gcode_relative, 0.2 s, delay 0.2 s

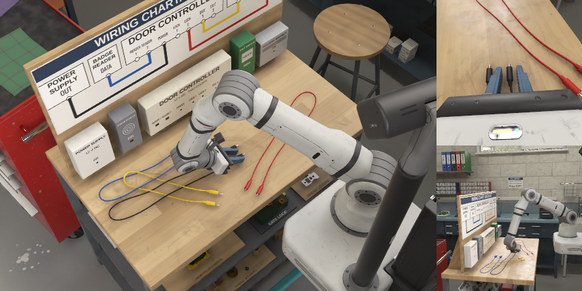R 476 86 18, -11 -80 -58, -99 14 0, 26. Base. Camera -303 753 1517, 46 -35 -81, -63 -77 -3

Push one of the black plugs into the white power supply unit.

G91 G1 X0.9 Y-0.2 Z2.8
